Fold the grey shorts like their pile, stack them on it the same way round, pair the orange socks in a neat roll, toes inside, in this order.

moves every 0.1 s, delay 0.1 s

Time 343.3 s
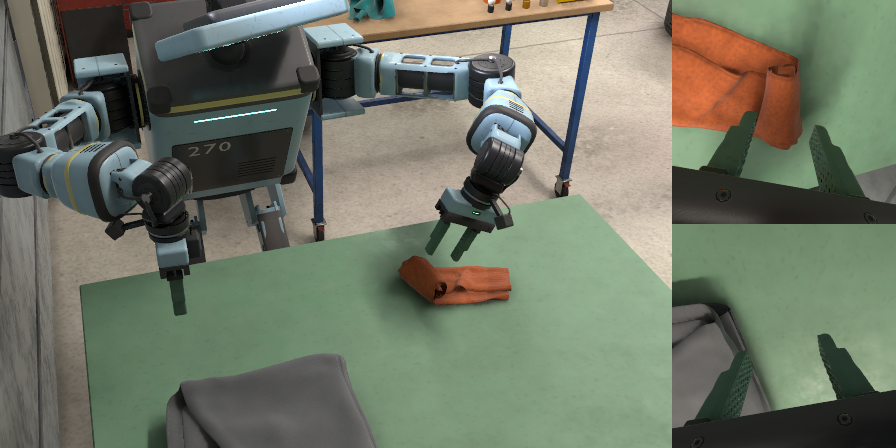C537 R438740517502600491476509597061e369697556 L553759570459591488413458475050e585707653

L488500498504496489495
L489501498503497490500
L490501496503497490497
L490503496504497490494
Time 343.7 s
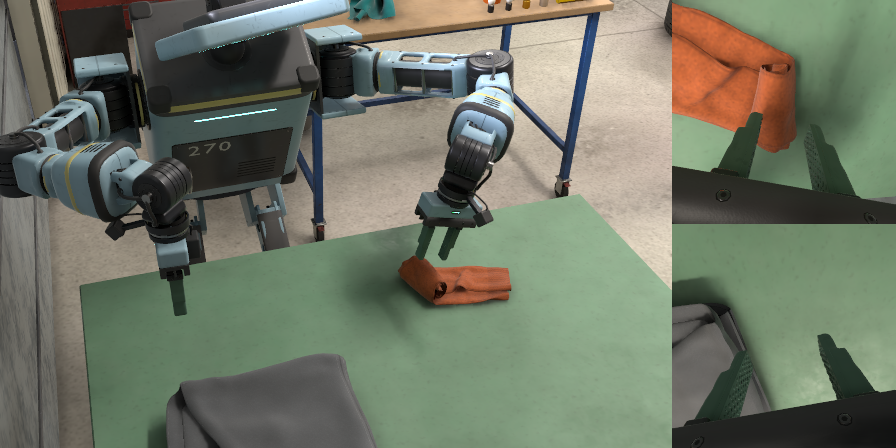C537 R438740517502600491476509597061e369697556 L548759569476597491409474468040e583702648

L490504496504497490500
L489505495503497491497
L490506496503497492500
L492506496503498492497
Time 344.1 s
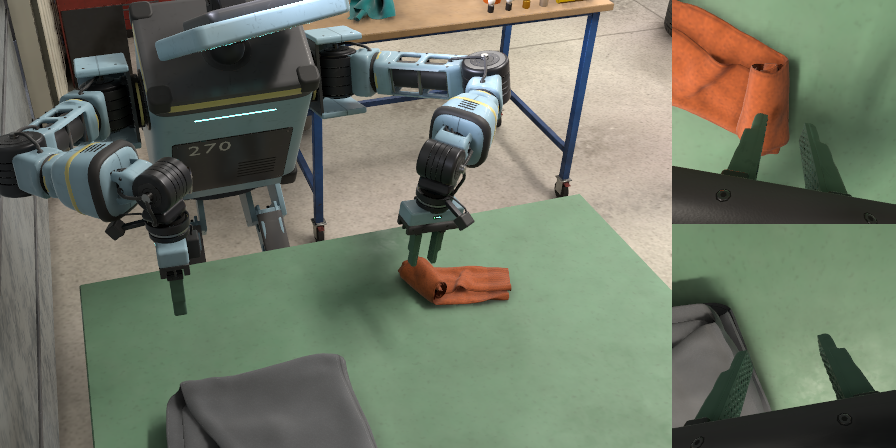C537 R438740517502600491476509597061e369697556 L543761567491599496408490462031e579699640

L494506497502499494500
L496507498502499497500
L498508499e496498494
L499507499e498499497
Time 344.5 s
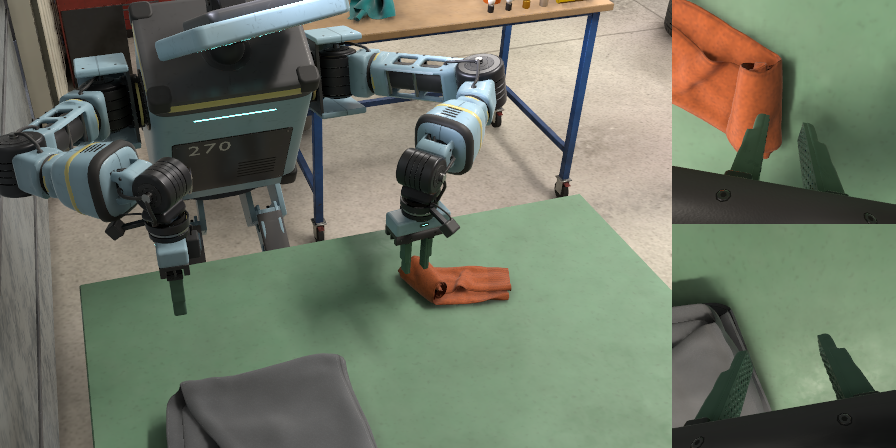C537 R438740517502600491476509597061e369697556 L540764566499600500408499460028e576699634

L499506500
L499507500
L500507500
L501505500
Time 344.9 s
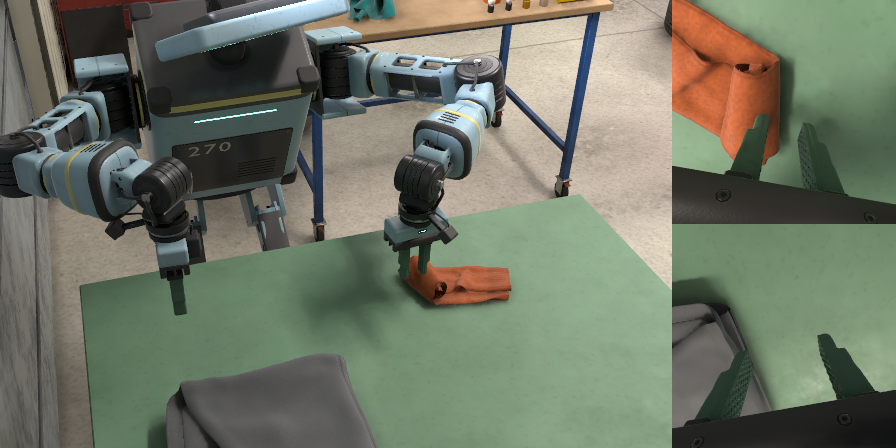C537 R438740517502600491476509597061e369697556 L540767565499600500409500460028e575699633

L503503501
L505501502
L507500504
L510501505500501499500
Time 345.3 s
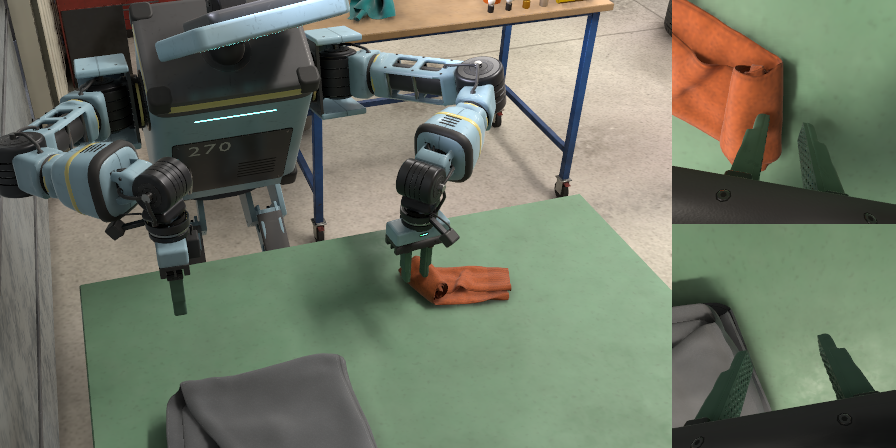C537 R438740517502600491476509597061e369697556 L541769566499600500409500460028e576700634

L511501505
L511500504500501500500
L510500503
L510500503500501500500
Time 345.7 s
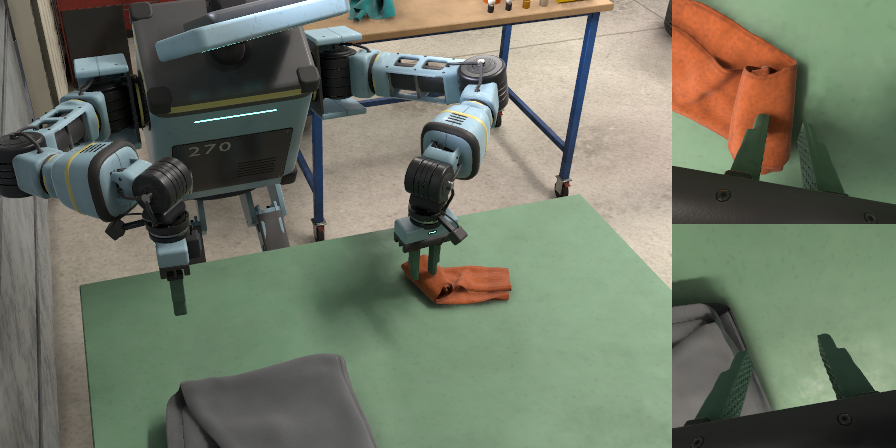C537 R438740517502600491476509597061e369697556 L546769568500600500408500461028e578701638

L509500503
L509500503500501500500
L509500503500502500500
L509500503
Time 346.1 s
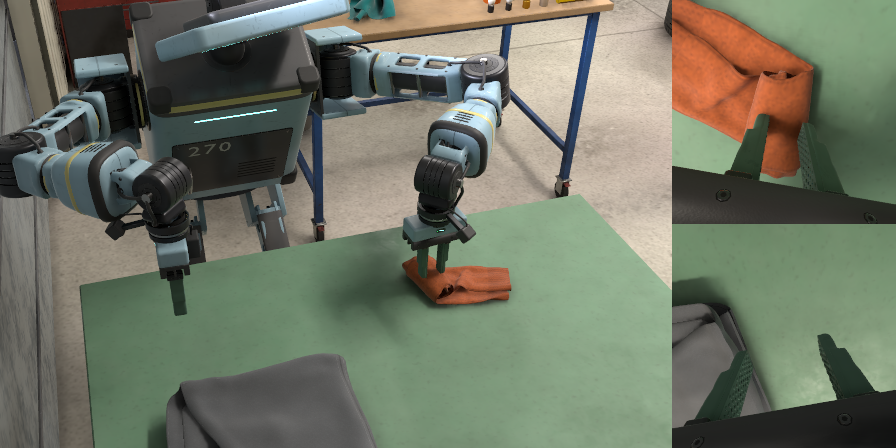C537 R438740517502600491476509597061e369697556 L550769569500600500407500462028e579701640

L508500503500501500500
L508500503500501500500
L508500503500502500500e501496504
L508500502e501497503
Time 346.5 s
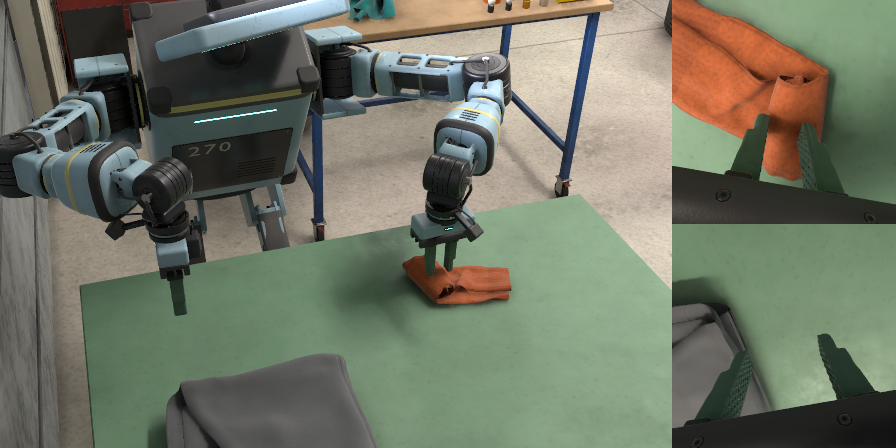C537 R438740517502600491476509597061e369697556 L553769571500600500407500464028e580702642

L505499501500501500500
hold
hold
hold
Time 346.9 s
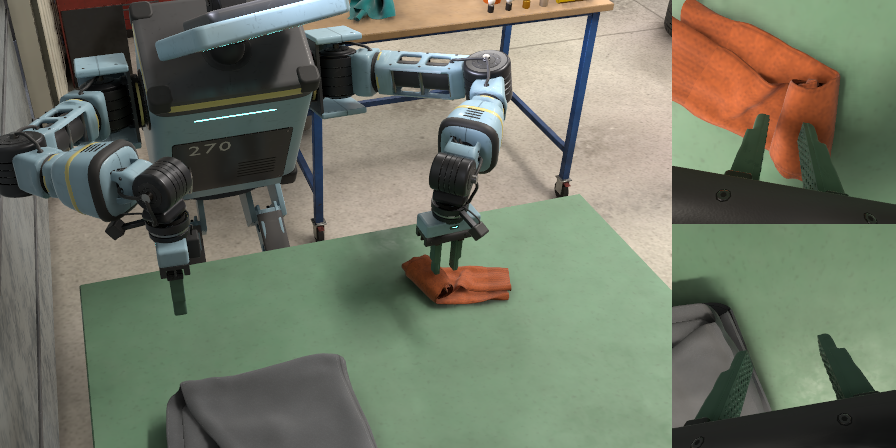C537 R438740517502600491476509597061e369697556 L556769571500600500406500466028e581701643

L498496500500499499503
L497491500500499499505
L497490499501499499500
L496492499501498498503
